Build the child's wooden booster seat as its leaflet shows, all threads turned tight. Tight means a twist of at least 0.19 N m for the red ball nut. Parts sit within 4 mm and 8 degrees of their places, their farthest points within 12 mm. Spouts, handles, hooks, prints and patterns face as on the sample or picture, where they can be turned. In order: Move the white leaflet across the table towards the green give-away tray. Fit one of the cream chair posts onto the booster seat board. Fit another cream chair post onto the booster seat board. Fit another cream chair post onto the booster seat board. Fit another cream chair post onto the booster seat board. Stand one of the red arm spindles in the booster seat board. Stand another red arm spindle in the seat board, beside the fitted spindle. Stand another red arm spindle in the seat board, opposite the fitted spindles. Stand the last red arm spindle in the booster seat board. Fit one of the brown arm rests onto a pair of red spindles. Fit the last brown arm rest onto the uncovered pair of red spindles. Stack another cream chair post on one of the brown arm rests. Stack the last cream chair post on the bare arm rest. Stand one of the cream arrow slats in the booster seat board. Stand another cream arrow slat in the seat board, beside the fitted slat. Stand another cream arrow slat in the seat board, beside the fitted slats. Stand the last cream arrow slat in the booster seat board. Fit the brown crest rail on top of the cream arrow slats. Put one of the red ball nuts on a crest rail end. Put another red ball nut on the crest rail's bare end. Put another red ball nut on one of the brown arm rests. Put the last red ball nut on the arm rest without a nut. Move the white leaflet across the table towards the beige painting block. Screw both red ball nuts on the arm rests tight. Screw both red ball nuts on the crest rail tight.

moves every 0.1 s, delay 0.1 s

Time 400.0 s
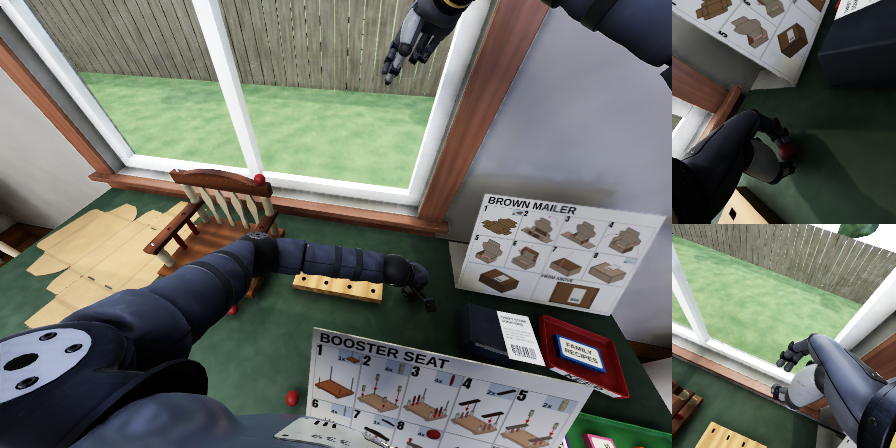C548 R526532378462592510519497598026t515526624i524567625m506567625r490540566l479539560e584516286 L558665332500600500417500445023t515473624i524435625m507435626r490460562l479460556e458599319 E517547

Lt500489498r500500497l500500498
L500498499t500488497r500500497l501499498
L500489500l501499498
L500478500r500499497l500499498
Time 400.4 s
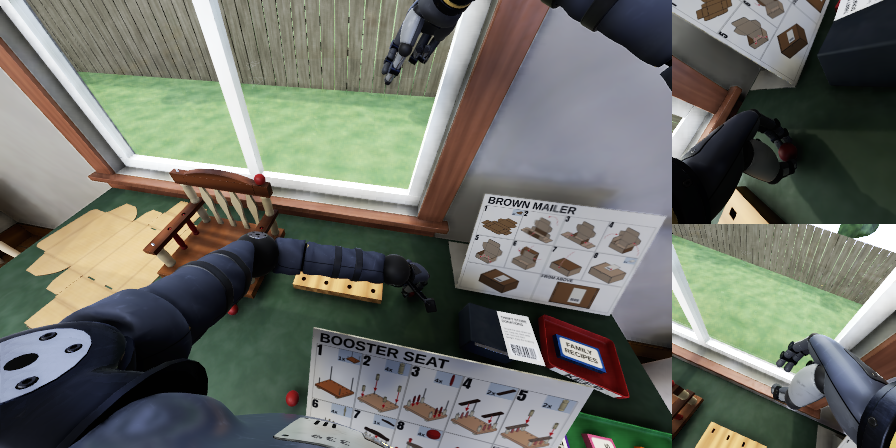C548 R526532378462592510519497598026t515526624i524567625m506567625r490540566l479539560e584516286 L558665331500600500417500445023t515473625i524435625m506436626r490460559l479460554e458599319 E517547

L500464500500498500500
L499454500500497501500e498480512
L493449501500496501500t501487497r500499499l500499499e493476514
L483452503499495500500t501486496i499506498m500507497e485478513
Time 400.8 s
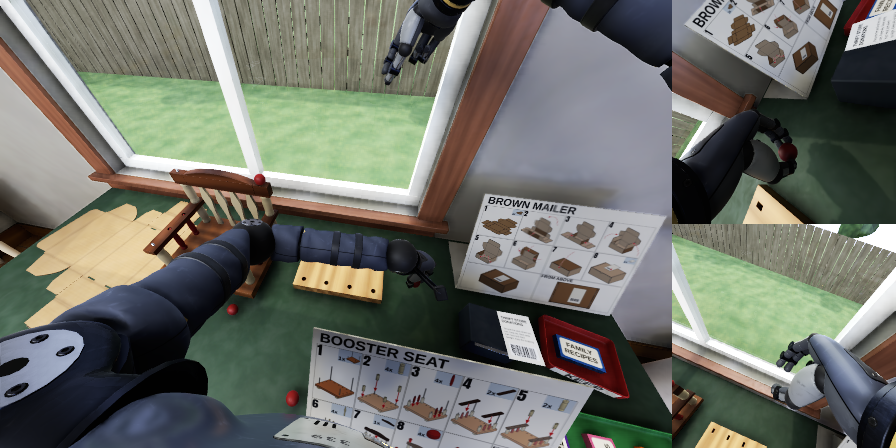C548 R526532378462592510519497598026t515526624i524567625m506567625r490540566l479539560e584516286 L557648332500600500419500442022t515473624i524435625m506436626r490459557l478459552e457594323 E517547

L469461505499495500500t501485496m500508497r499499499l500499499e472483510
L457471507500495500500r499499499e461486507
L451477509500495500500e455487503
L450480508499495501500r500499499e453487500
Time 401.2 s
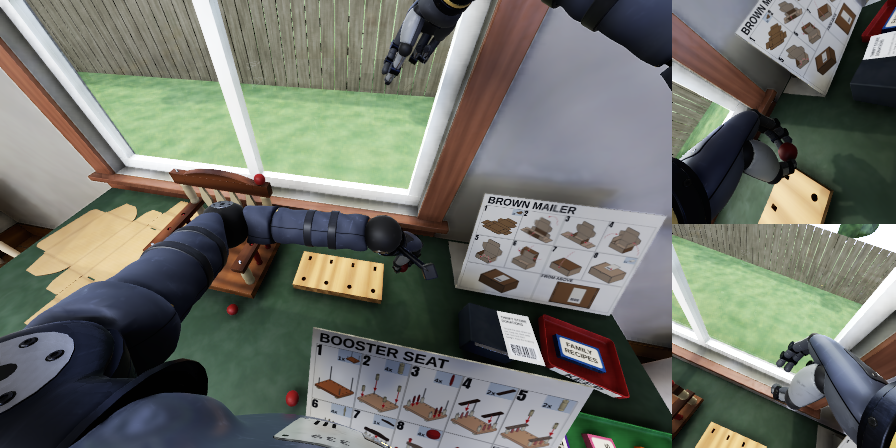C548 R526532378462592510519497598026t515526624i524567625m506567625r490540566l479539560e584516286 L542631334501600500424501435022t515473624i524435625m506436626r490458556l478458551e445585328 E517547

L450480508500495501500e453486497
L450480508500496500500e452485493
L450480509500496500500e452483490
L449481509499495501500
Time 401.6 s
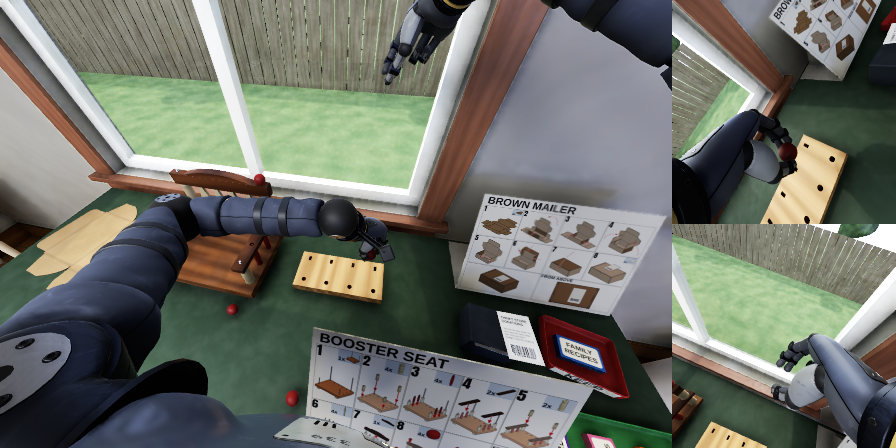C548 R526532378462592510519497598026t515526624i524567625m506567625r490540566l479539560e584516286 L517621339501600500429501430022t515473624i524435625m506436626r490457556l478458551e418578325 E517547

L450480509499495501500
L451480509500495500500
L451480510500495500500
L451480512500495501500
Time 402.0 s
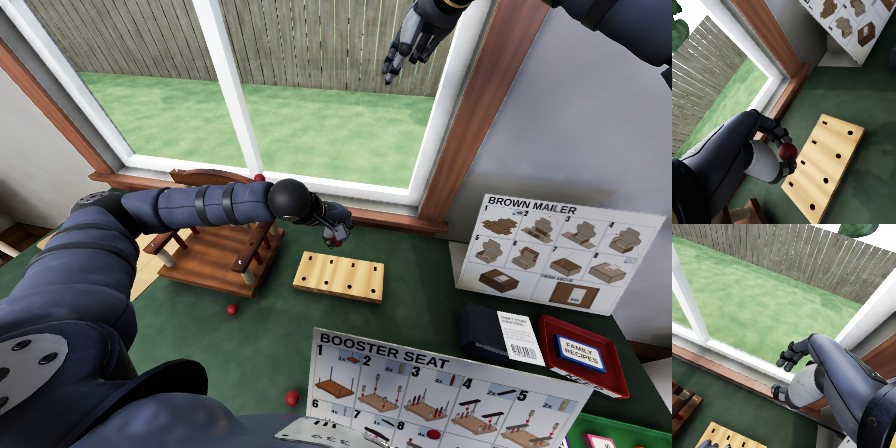C548 R526532378462592510519497598026t515526624i524567625m506567625r490540566l479539560e584516286 L498614342501600500434501425022t515473624i524435625m506436626r490457556l478458551e403572319 E517547

L451480513500495501500
L451480514499496500500
L452480515499496500500
L452480516500495500500
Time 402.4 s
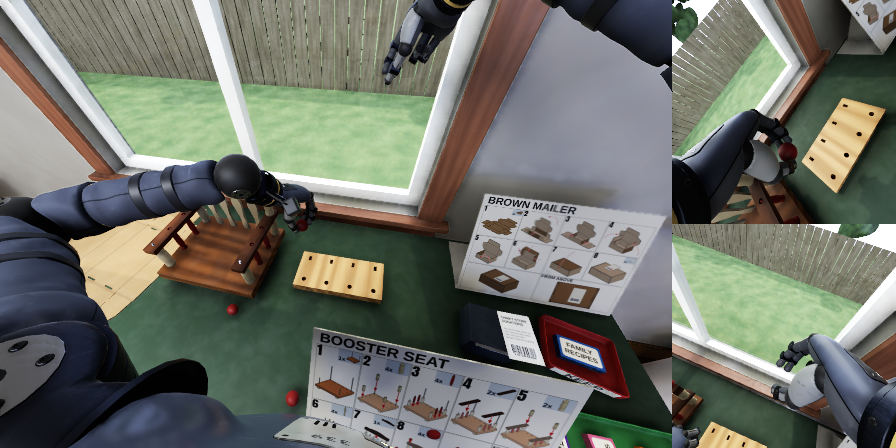C548 R526532378462592510519497598026t515526624i524567625m506567625r490540566l479539560e584516286 L476605348500600500440500420022t515473624i524435625m506436626r490457556l478458551e386564306 E517547

L452480517500495501500
L453480518500495501500
L454479519500495500500
L454479520500495500500
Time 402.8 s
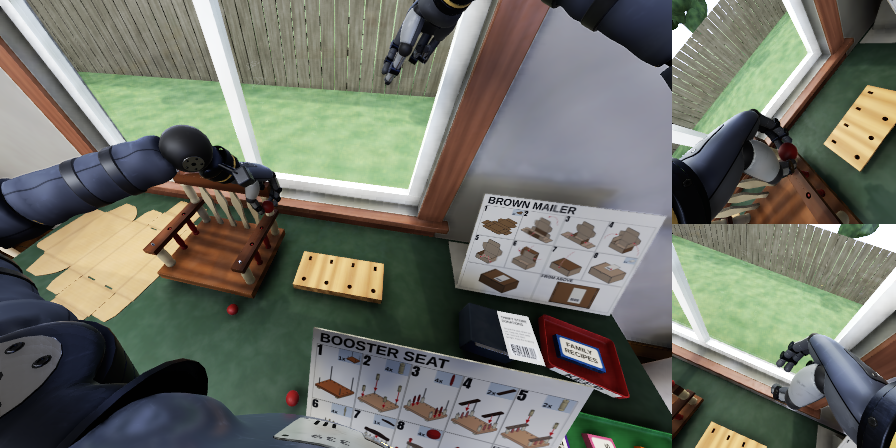C548 R526532378462592510519497598026t515526624i524567625m506567625r490540566l479539560e584516286 L452594357500600500447500415022t515473624i524435625m506436626r490457556l478458551e374556290 E517547

L454480521500495500500
L454480522500495501500
L455480523500495501500
L456480525500495500500
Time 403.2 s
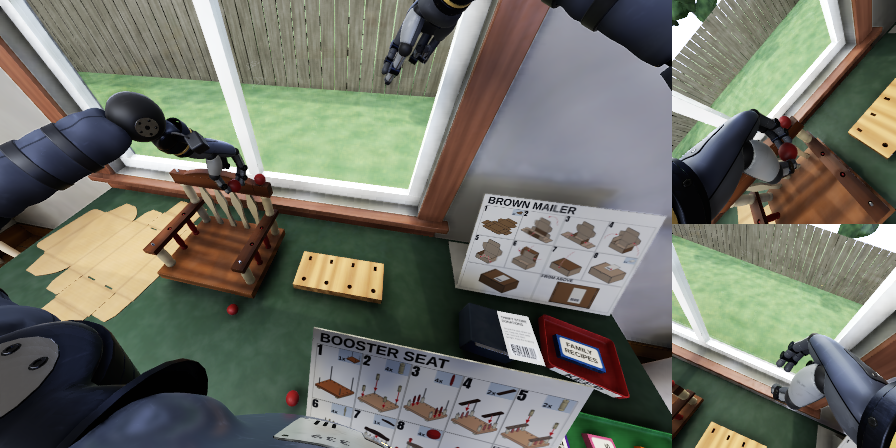C548 R526532378462592510519497598026t515526624i524567625m506567625r490540566l479539560e584516286 L432585367500600500453500412022t515473624i524435625m506436626r490457556l478458551e371553285 E517547

L456480525500495500500
L456480525501495500500
L457480526501495501500
Re500500500 L457480526500495501500e507497514
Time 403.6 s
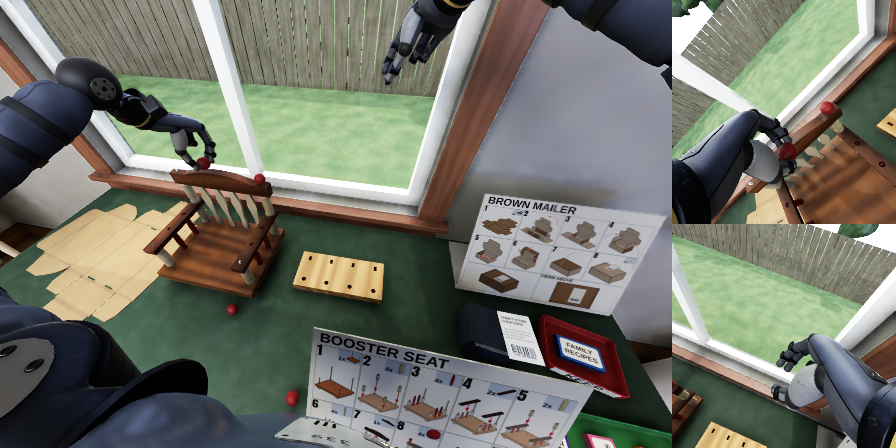C548 R526532378462592510519497598026t515526624i524567625m506567625r490540566l479539560e584516286 L414578377501600500459500409022t515473624i524435625m506436626r490457556l478458551e372553286 E517547

L457480526500495501500
L456479526501495501500
L456481526500495501500
L457485525500495500500
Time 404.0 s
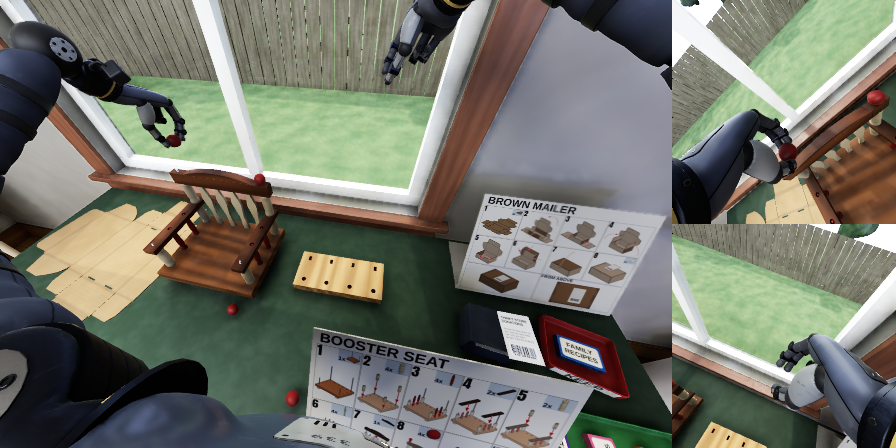C548 R526532378462592510519497598026t515526624i524567625m506567625r490540566l479539560e584516286 L395569389500600500466500406022t515473624i524435625m506436626r490457556l478458551e376552293 E517547

L464504522500494500500
L473525516500493501500
L485539509501494501500
L494544502501496501500
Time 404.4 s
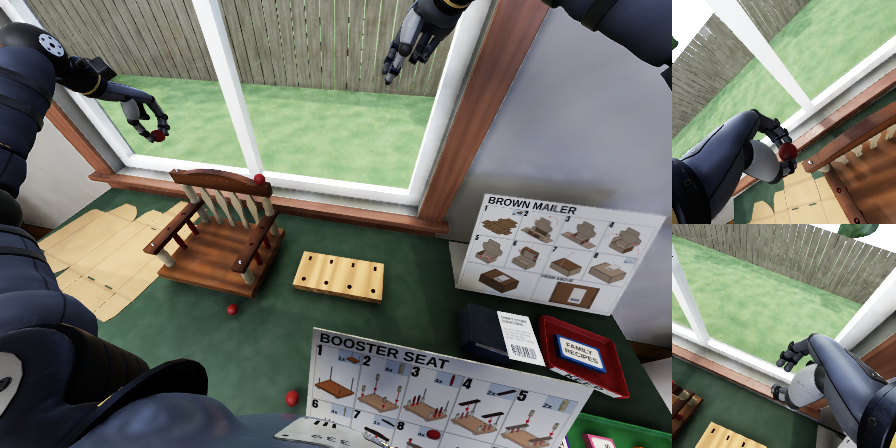C548 R527532378462592510519497598026t515526624i524567625m506567625r490540566l479539560e584516286 L381576397501600499475500403022t515473624i524435625m506436626r490457556l478458551e380553300 E517547

L499536499
L501524499500499500500
L502512500500499500500
hold
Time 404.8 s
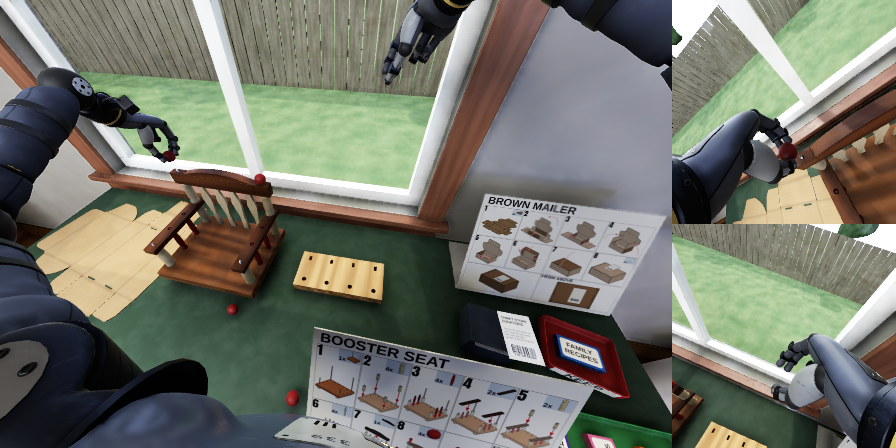C548 R527532378462592510519497598026t515526624i524567625m506567625r490540566l479539560e585516286 L381588397500600499477499403022t515473624i524435625m506436626r490457556l478458551e379556298 E517547

hold
hold
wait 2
L500504499
L500509499
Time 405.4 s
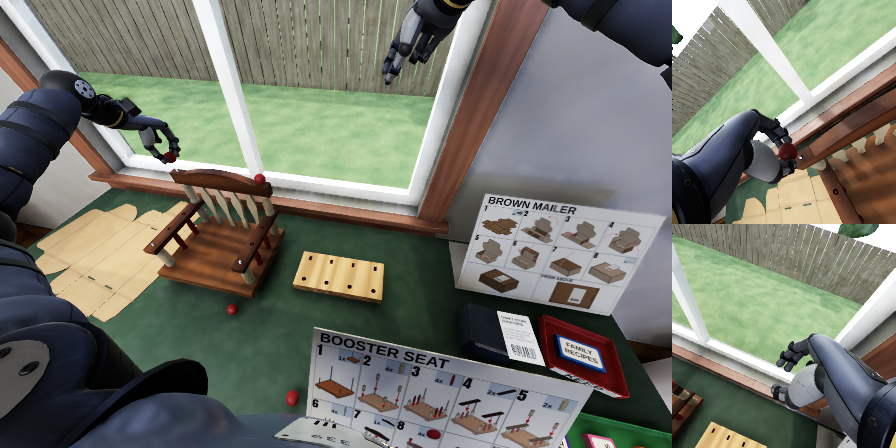C548 R526532378462592510519497598026t515526624i524567625m506567625r490540566l479539560e584516286 L381588397500600500477500403022t515473624i524435625m506436626r490457556l478458551e378556298 E517547

L500511499
L500510499501500500500
L500509499
L500508499t500485496m500507498
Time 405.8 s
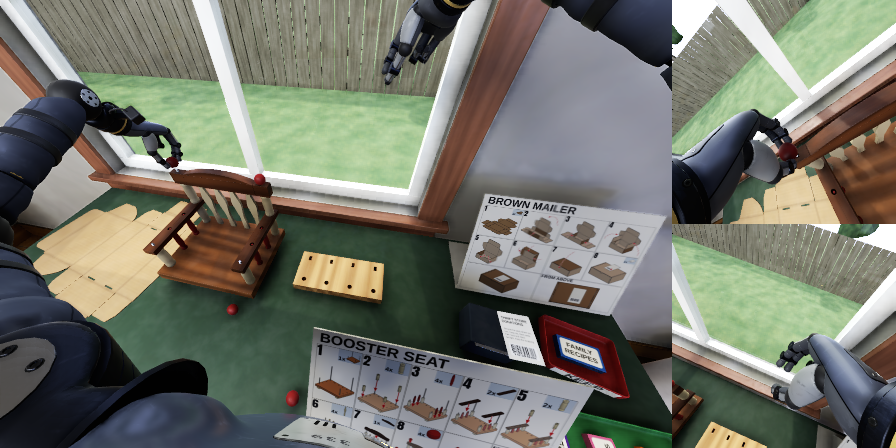C548 R526532378462592510519497598026t515526624i524567625m506567625r490540566l479539560e584516286 L380593397500600500478500403022t515473624i524435625m506436626r490457556l478458551e377557296 E517547

L500506500
L500505500
L500504500
hold
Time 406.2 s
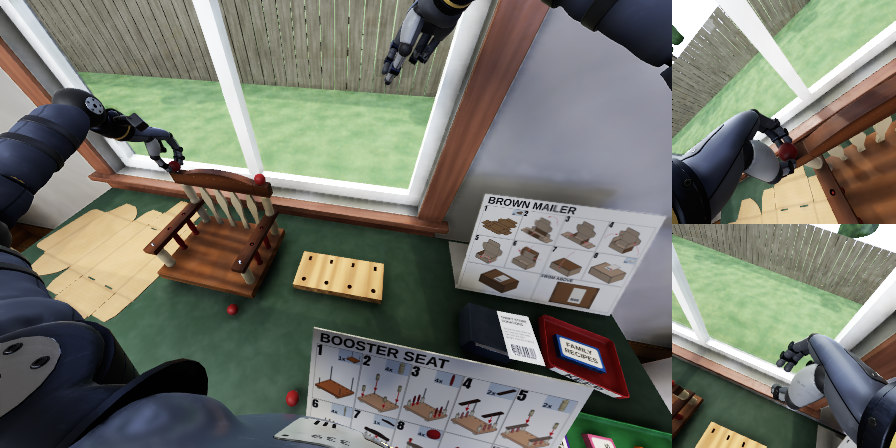C548 R526532378462592510519497598026t515526624i524567625m506567625r490540566l479539560e584516286 L380595397500600500477500403022t514472624i524435625m506436626r490457556l478458551e377557296 E517547

hold
Lt500489497i499505499m500505498
Lt500496499i500502499m500502499
Lt500501500i500499500m500499500
Lt500502500i500498500m500498500
Lt500503500i500497500m500497500
Lt500504500i500496500m500496500
Lt500505500i500494500m500493500r500500503l501502503
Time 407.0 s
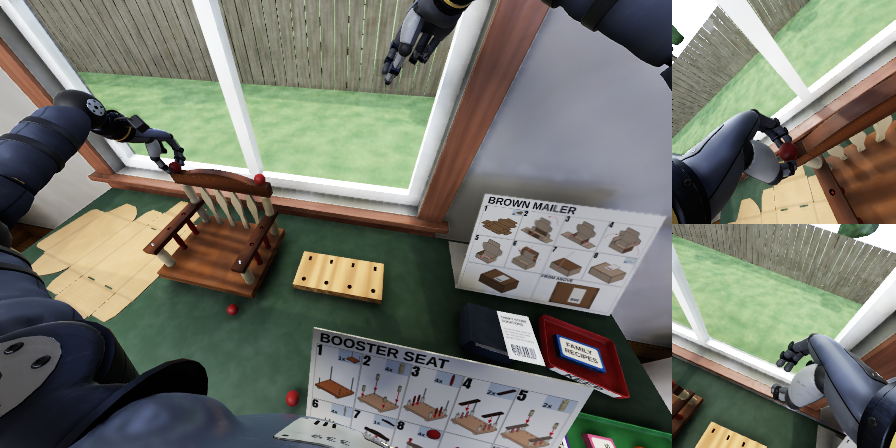C548 R526532378462592510519497598026t515526624i524567625m506567625r490540566l479539560e584516286 L380596397500600500477500403027t515475624i524433625m506433626r490457556l478458551e377557295 E517547

Lt500503500i500496500m500495499r500501503l500501503
Lr500502507l500501504
Lr500501503l500501502
Lr500500502l501502504
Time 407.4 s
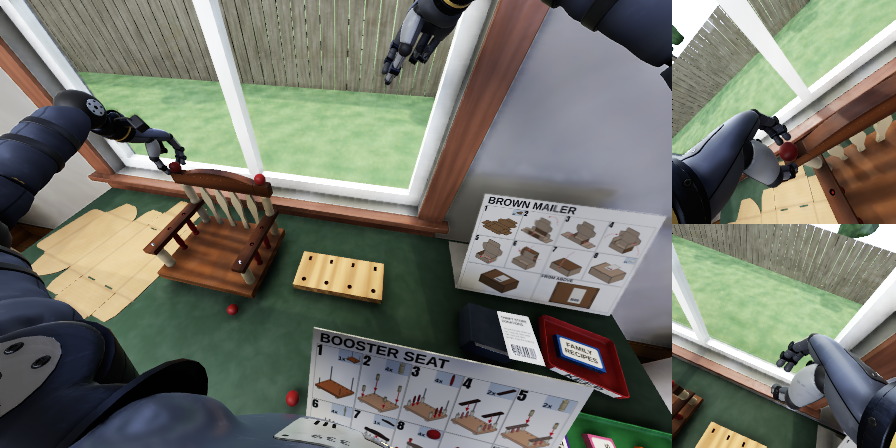C548 R526532378462592510519497598026t515526624i524567625m506567625r490540566l479539560e584516286 L380596397500600500477500403037t514479624i524427625m506427625r490459561l478459555e377557295 E517547

Lr500500502
Ll501501503
Lr500500502
Lr500500502l500500502
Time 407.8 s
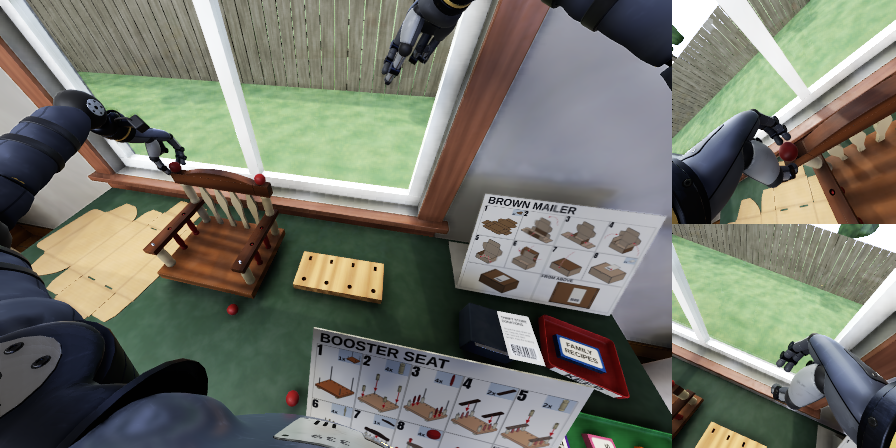C548 R526532378462592510519497598026t515526624i524567625m506567625r490540566l479539560e584516286 L380596397500600500477500403037t514479624i524427625m506427625r490459564l479461559e377557295 E517547

Lr500500502 E502500
E518500
Lr500501501 E548501
E582503
E606504
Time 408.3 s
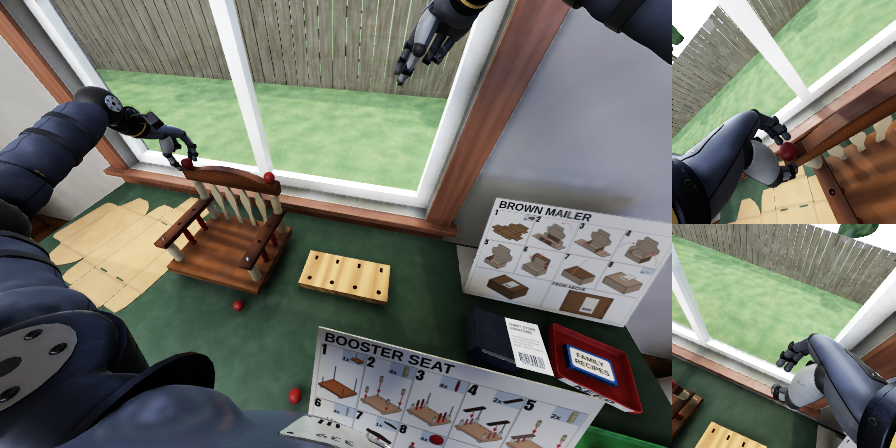C548 R537532375463592513526497597026t515526624i524567625m506567625r490540566l479539560e588516280 L393596405500600500470500404037t514479624i524427625m506427625r490459565l478461560e382557304 E521548

E613504
E600503
E570502
hold
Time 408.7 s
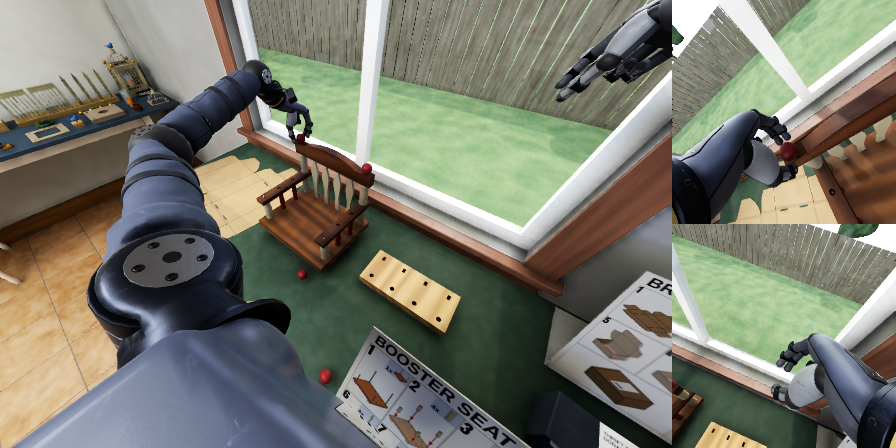C549 R602532339474592529569497572026t515526624i524567625m506567625r490540566l479539560e601516231 L490595435500600500428500431037t514479624i524427625m506427625r490460566l478461560e432557352 E550549

hold
hold
hold
hold
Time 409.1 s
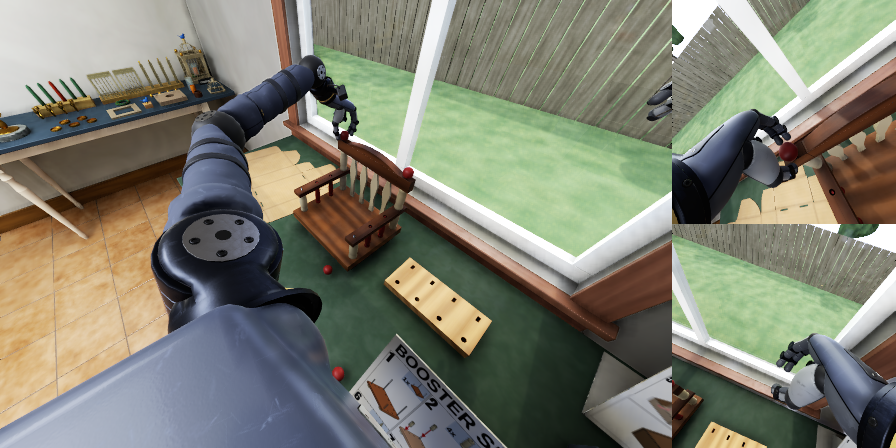C549 R611532330476592531575497566026t515526624i524567625m506567625r490540566l479539560e600516222 L508595435500600500422500437037t514479624i524427625m506427625r490460566l478461560e443557357 E555549

hold
L500498499
L500490499
L500479500t501502500i500498500m500498500
L500467500500497500500
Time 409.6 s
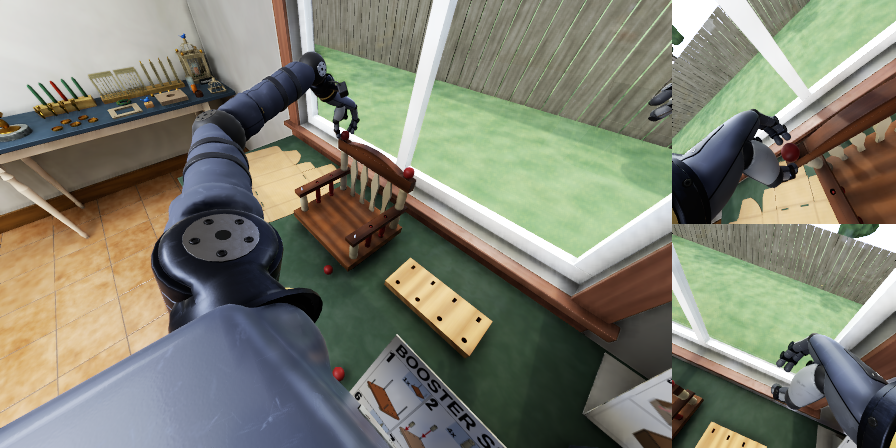C549 R611532330476592531575497566026t515526624i524567625m506567625r490540566l479539560e601516222 L508592435500600500422500437037t514479624i524427625m506427625r490460566l478461560e443557357 E555549

L500460498500494500500
L499469490500489500500t500501500
L497485480500484500500
L494507469500482500500
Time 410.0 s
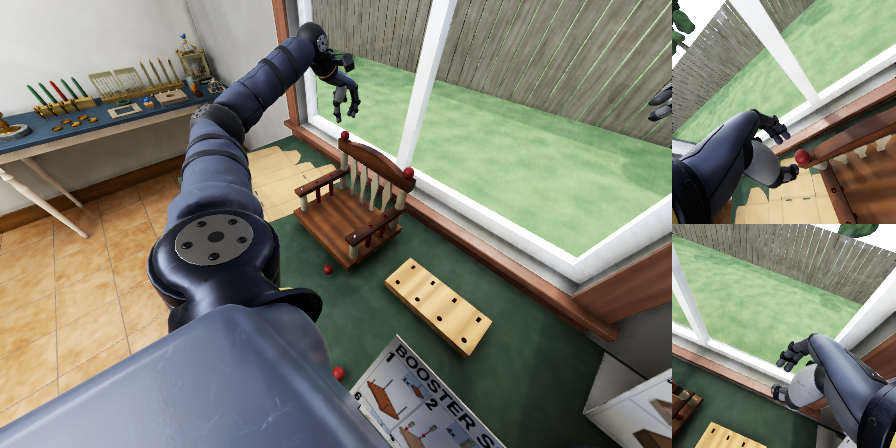C549 R611532330476592531575497566026t515526624i524567625m506567625r490540566l479539560e600515222 L508578432500600501431501428041t515481624i524426625m506425625r490460566l478461560e443554357 E555549

L493524461499483500500
L493531458499483500500
L494531457499482500500
L495531457499482500500
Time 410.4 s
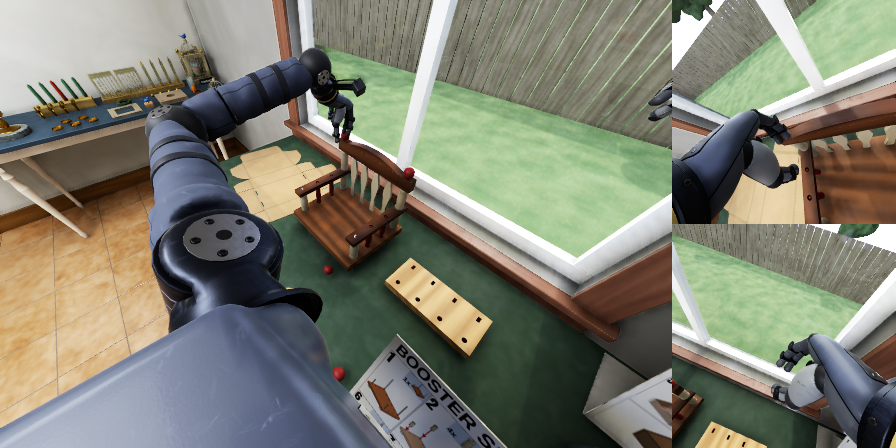C549 R612532330476592531575497566026t515526624i524567625m506567625r490540566l479539560e601516222 L504590413500600501456500410041t515481624i524425625m506425625r490460566l478461560e426551348 E555549

L495531457499483499500
L494531457499483499500e487498491
L493531458499482500500
L494531458499482500500
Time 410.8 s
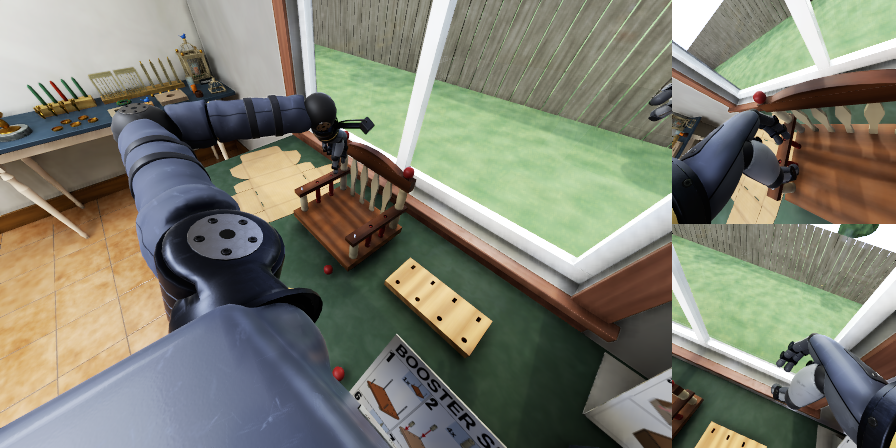C549 R612532330476592531575497566026t515526624i524567625m506567625r490540566l479539560e600515222 L502602397500600500478501402041t515481624i524425625m506425625r490460566l478461560e420549344 E555549

L493531458499482500500
L494531458500482500500
L494531458500482500500
L493531458499482500500
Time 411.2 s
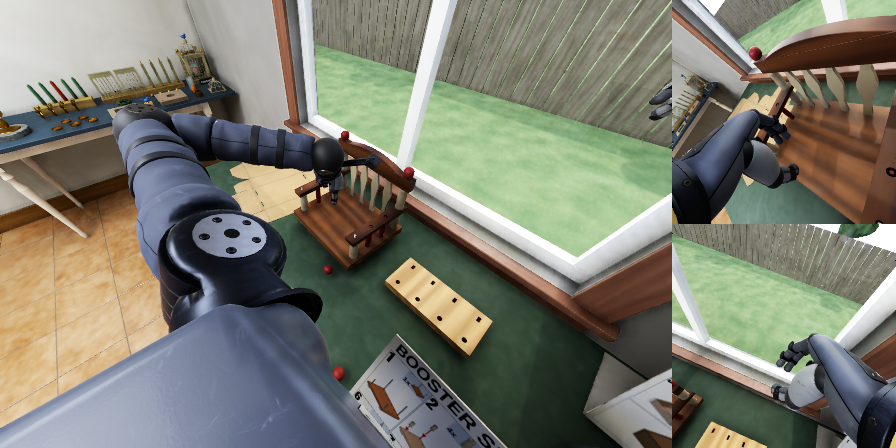C549 R611532330476592531575497566026t515526624i524567625m506567625r490540566l479539560e600515222 L499616378500600501505501400041t515481624i524425625m506425625r490460566l478461560e420549345 E555549

L493531458499482500500
L494531459499482500500
L494531459499483500500
L494533460499482501500
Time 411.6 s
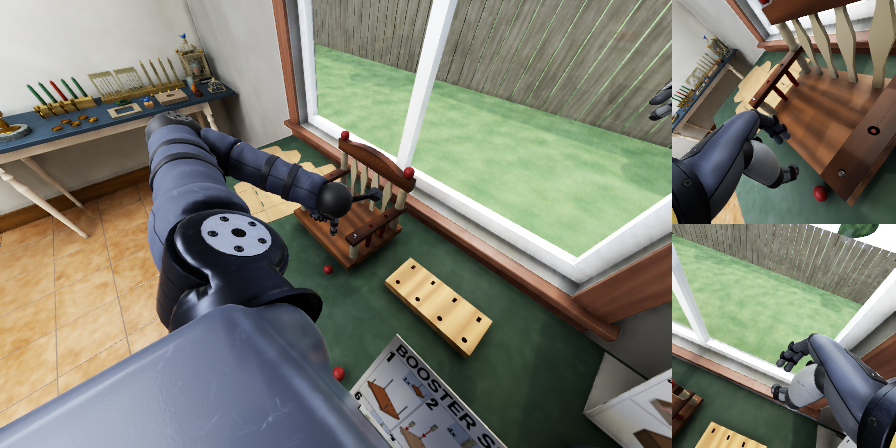C549 R611532330476592531575497566026t515526624i524567625m506567625r490540566l479539560e600515222 L495632357501600500535500406041t515481624i524425625m506425625r490460566l478461560e430557351 E555549

L495535464500482501500
L497539477500484500500e528525510
L498540491499487500500
L500532498499492500500
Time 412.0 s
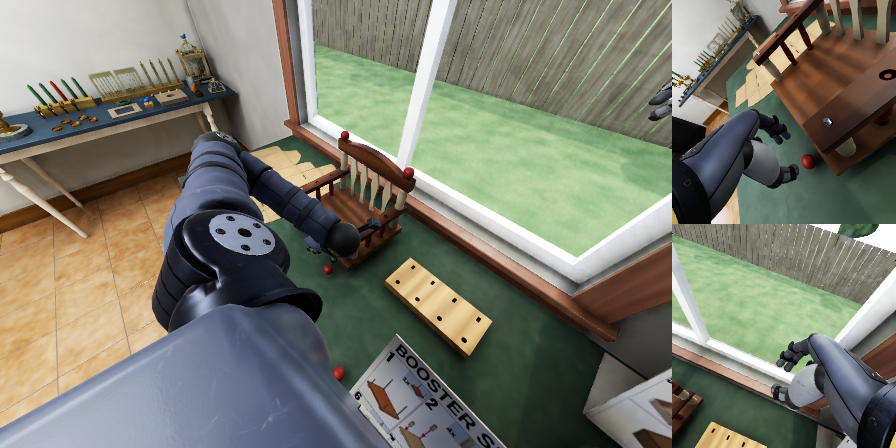C549 R611532330476592531575497566026t515526624i524567625m506567625r490540566l479539560e600516222 L493649347500600500556500417041t515481624i524425625m506425625r490460566l478461560e442568355 E555549

L499522499500496500500
L500511500
hold
hold
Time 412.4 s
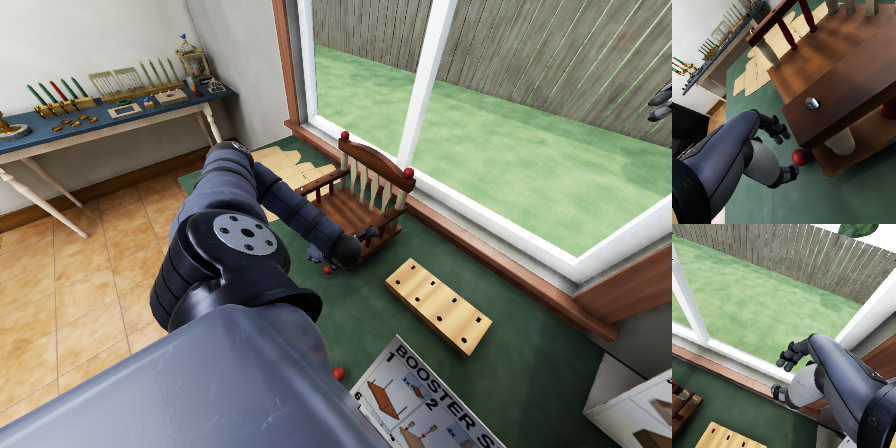C549 R612532330476592531575497566026t515526624i524567625m506567625r490540566l479539560e601516222 L493655347500600500559500419041t515481624i524425625m506425625r490460566l478461560e444571355 E555549

hold
L501505499
L502512499
L502517499
L501519499
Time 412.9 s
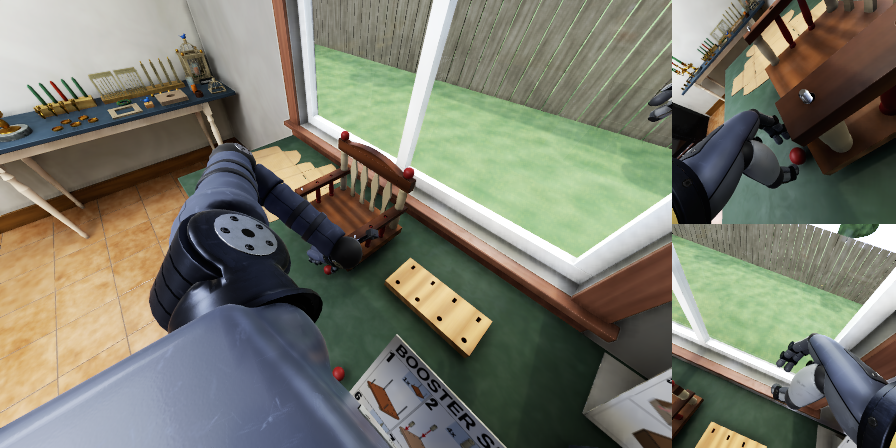C549 R612532330476592531575497566026t515526624i524567625m506567625r490540566l479539560e601516222 L494657346500600500559500419041t515481624i524425625m506425625r490460566l478461560e445573355 E555549

L501517499499500500500
L500512500
L500506500
hold
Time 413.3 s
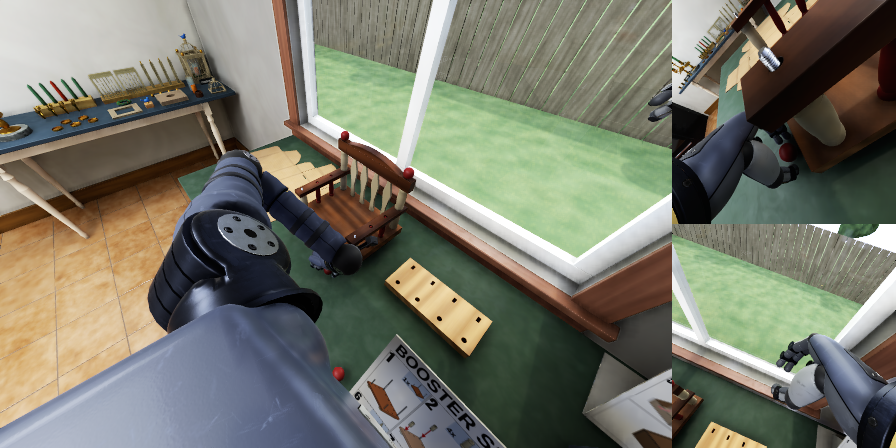C549 R611532330476592531575497566026t515526624i524567625m506567625r490540566l479539560e601516222 L494665346500600499559499419041t515481624i524425625m506425625r490460566l478461560e448577355 E555549

hold
Lt500495500i500504500m500504500
Li500505500m500505500
Lt500495500
Lt500496500i500505500m500505500
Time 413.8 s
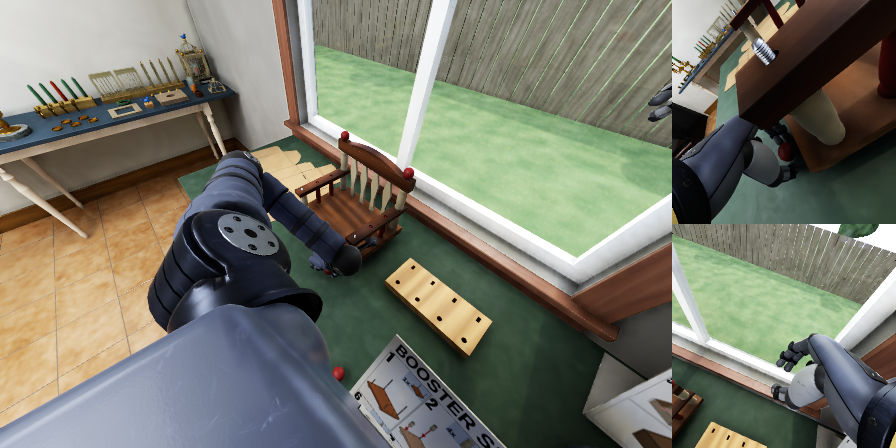C549 R611532330476592531575497566026t515526624i524567625m506567625r490540566l479539560e601516222 L494665346500600499559499419035t515478624i524429625m506428625r490460566l478461560e448577355 E555549

Lt500496500i500505500m500505500
Lt500496500i500505500m500505500
Lt500496500i500505500m500505500
Lt499500500i500505500m500499500
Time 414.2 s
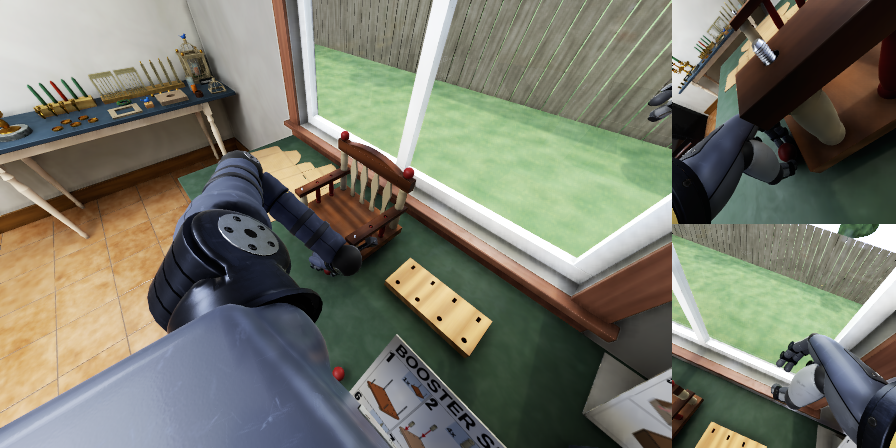C549 R611532330476592531575497566026t515526624i524567625m506567625r490540566l479539560e601516222 L494665346500600499559499419026t515474625i524434625m506433625r490460566l478461560e448577355 E555549

Lt500494499i499502500m500502499l500500499
Lt501488497i499503499m500504498r500499498l501499498
Lt502486496i499504498m500506498r500500497l501500497
Lt501490497i499504498m500505498r500500497l501499497
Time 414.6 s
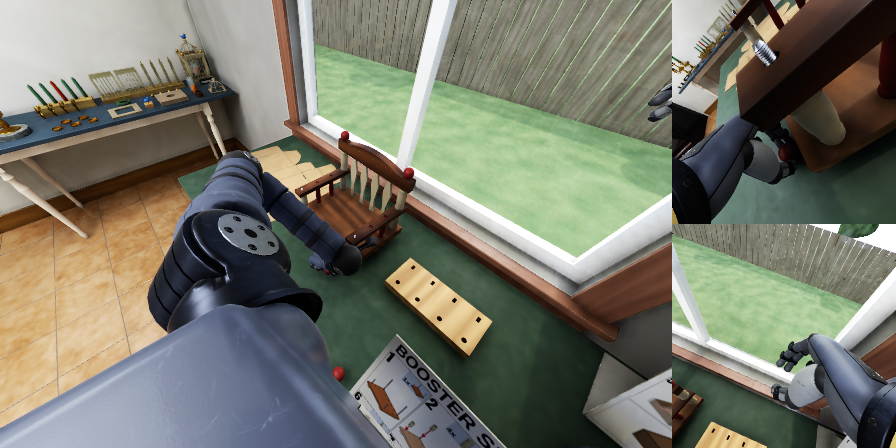C549 R611532330476592531575497566026t515526624i524567625m506567625r490540566l479539560e601516222 L494665346500600499559499419023t515473624i524435626m506434625r490460565l479461559e447577355 E555549

Lt501490497i499506498m500507498r500500497
Lr500500497l501500498
Lr500500497l500500498
L500498499
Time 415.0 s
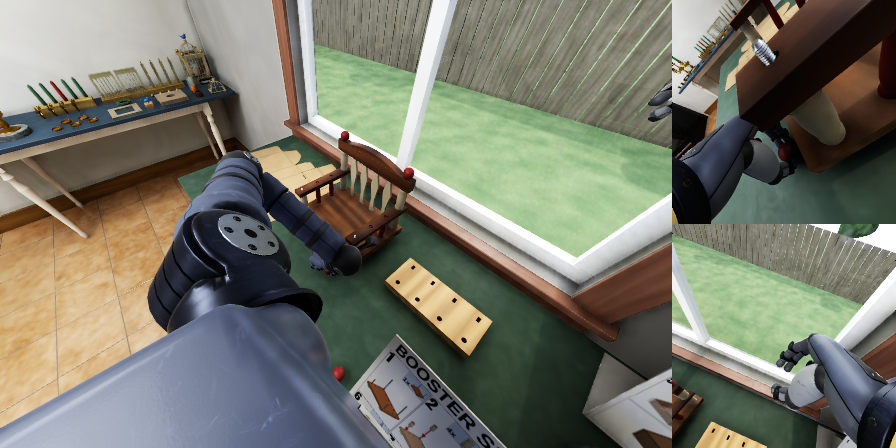C549 R611532330476592531575497566026t515526624i524567625m506567625r490540566l479539560e601516222 L494665346500600499559499419023t515473624i524436625m506435625r490460561l479460555e448577355 E555549

L500490499t501488497r500499497l500500498
L500479500l500499498
L499466500t501487497r500499498l500499498
L495457502500499500500r499499498l500499498
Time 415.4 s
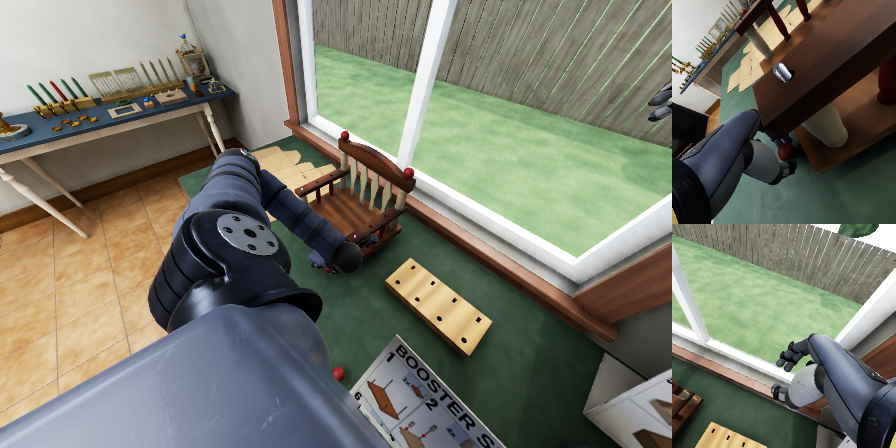C549 R611532330476592531575497566026t515526624i524567625m506567625r490540566l479539560e601516222 L494660346500600499559499419023t516473624i524436625m506435625r490459558l479460553e446575355 E555549

L481460507t501486497i499506499
L467468511500498501500t501485496i499507498m500507497r500499499l500499499
L458473514r500498499
L456475516500498500500
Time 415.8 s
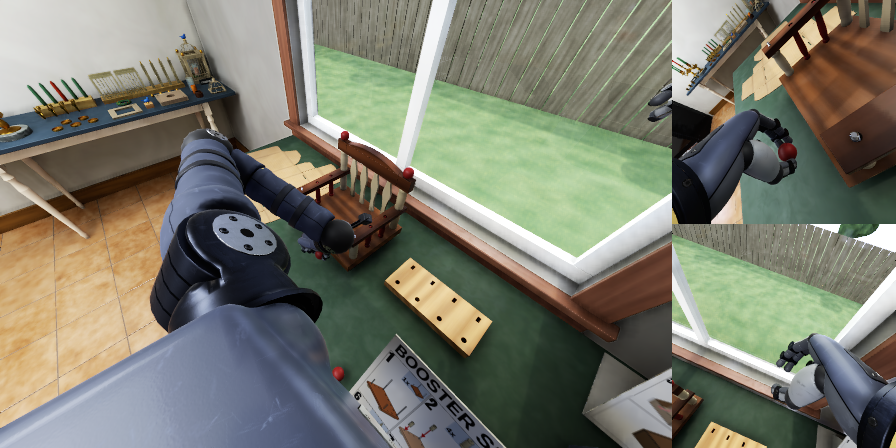C549 R611532330476592531575497566026t515526624i524567625m506567625r490540566l479539560e600516222 L486644349500600500560500420022t516472624i524436625m506435625r490458556l478459551e434562353 E555549

L456476517e457457467
L458475519500498500500e460460462
L464473524e466467461
L470471530501498500500e474474465
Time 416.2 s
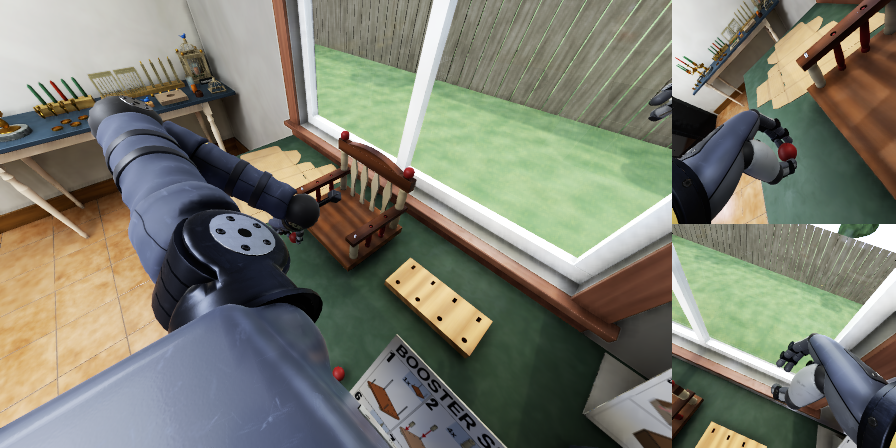C549 R612532330476592531575497566026t515526624i524567625m506567625r490540566l479539560e601516222 L467632357500600499563499422022t516472624i524436625m507435625r490457556l478458551e415543339 E555549

L480470536501497500500e484483476
L491470541
L504472544500498500500
L512474544500498501500
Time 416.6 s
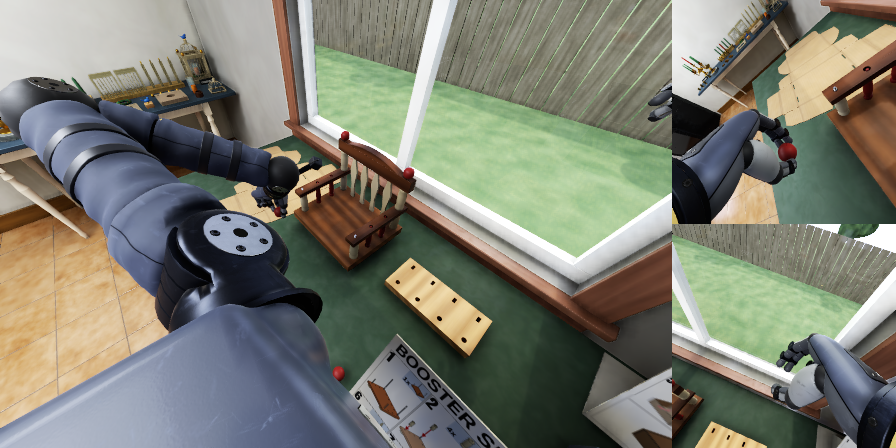C549 R611532330477592531575497566026t515526624i524567625m506567625r490540566l479539560e601516222 L458618375500600500565500424022t516472624i524436625m507435625r490457556l478458551e407536329 E555549

L518475543500498501500
L521476543501498500500
L522478543501498500500
L520485540
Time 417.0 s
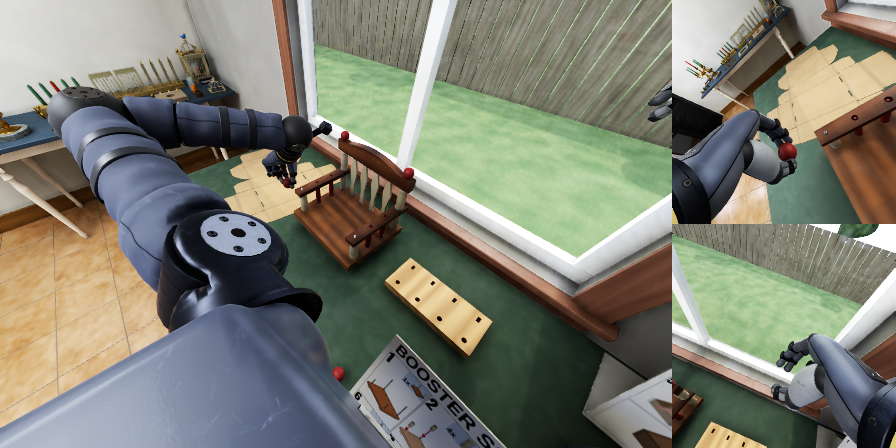C549 R611532330477592531575497566026t515526624i524567625m506567625r490540566l479539560e601516222 L466607394500600500568500426022t516472624i524436625m507435625r490457556l478458551e415543339 E555549

L513508527501499500500
L506530513501498500500
L502532504
L500522500
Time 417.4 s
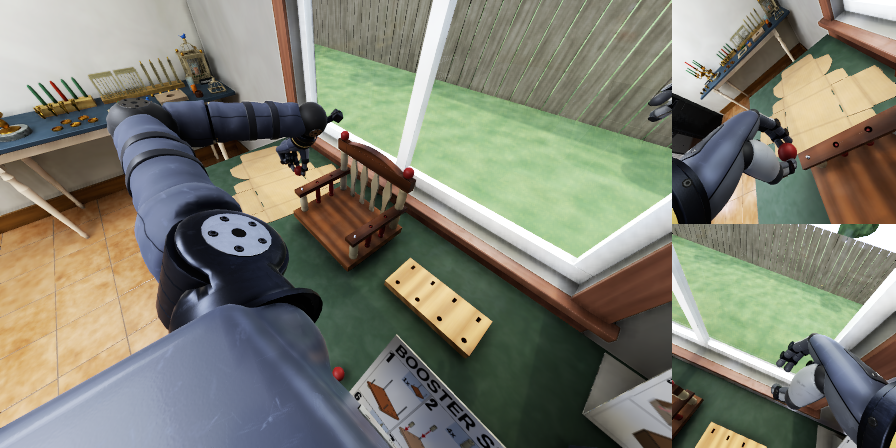C549 R611532330476592531575497566026t515526624i524567625m506567625r490540566l479539560e600516222 L471613404500600499569500428022t516472624i524436625m507435625r490457556l478458551e421548345 E555549

L499511498
L500503499
hold
hold
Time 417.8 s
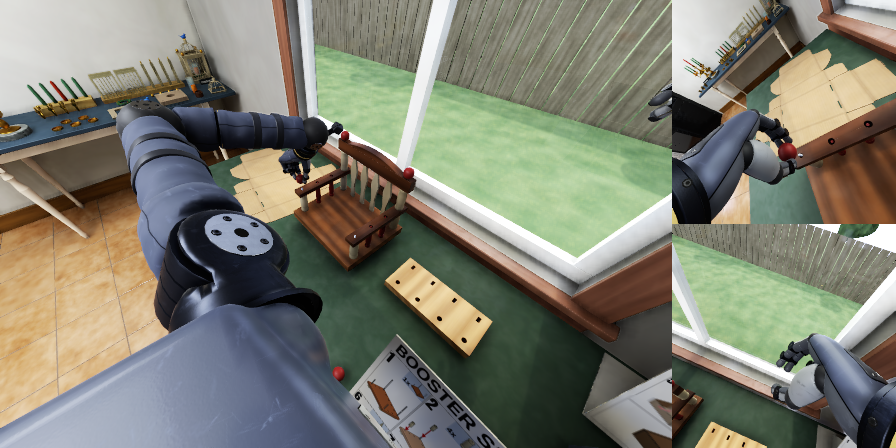C549 R612532330476592531575497566026t515526624i524567625m506567625r490540566l479539560e601516222 L471617404500600500569500428022t516472624i524436625m507435625r490457556l478458551e422548346 E555549

L500506500500500499500
L500511501
L500512502499500500500
L500511501499500500500
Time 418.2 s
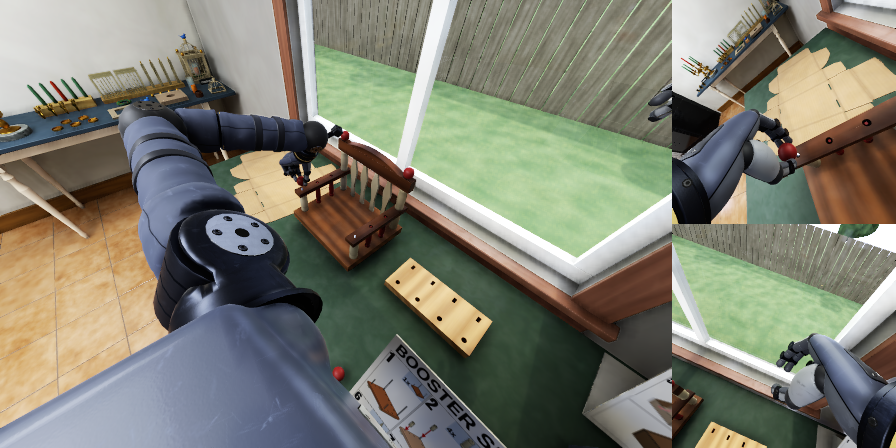C549 R611532330476592531575497566026t515526624i524567625m506567625r490540566l479539560e601516222 L471620405501600500569499428022t516472624i524436625m507435625r490457556l478458551e422549346 E555549

L500509501
L500508500
L500507499
L500506499
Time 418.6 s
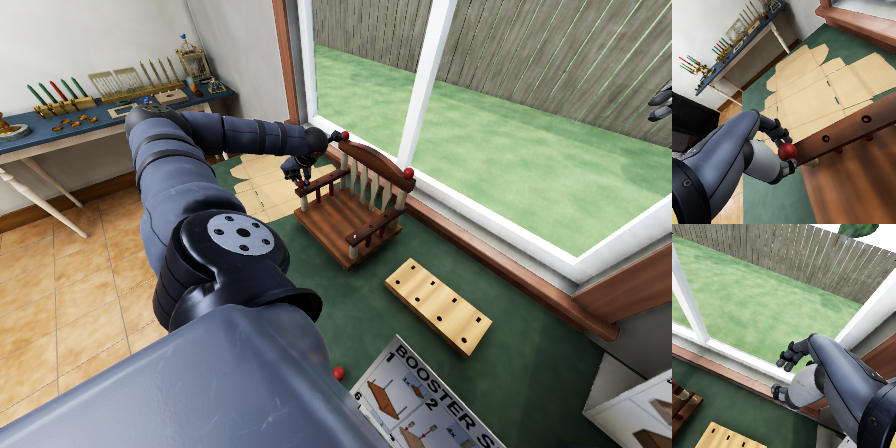C549 R611532330476592531575497566026t515526624i524567625m506567625r490540566l479539560e601516222 L471624405501600499569499428022t516472624i524436625m507435625r490457556l478458551e423550347 E555549

hold
L500501500
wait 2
L500500500500508500500
L500500500500518500500
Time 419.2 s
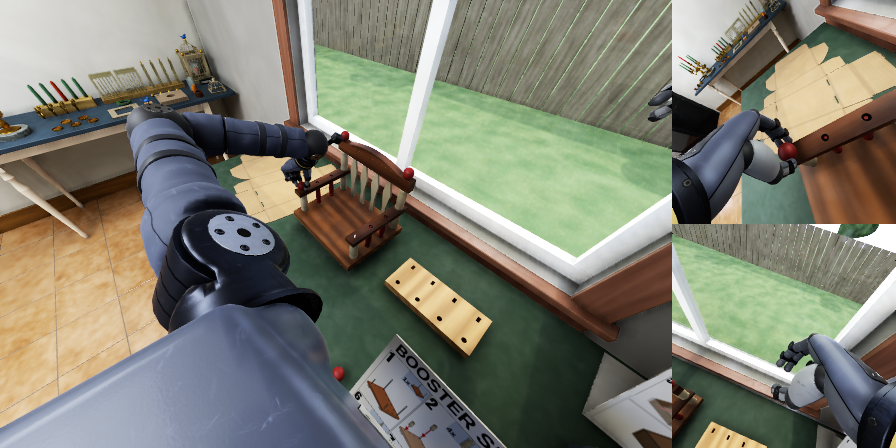C549 R611532330476592531575497566026t515526624i524567625m506567625r490540566l479539560e601516222 L471625405501600499569499428022t516472624i524436625m507435625r490457556l478458551e423550347 E555549

L500500500500529499500
L500500500501537499500e481483482
L500500500501540499500
L500500500500539499500
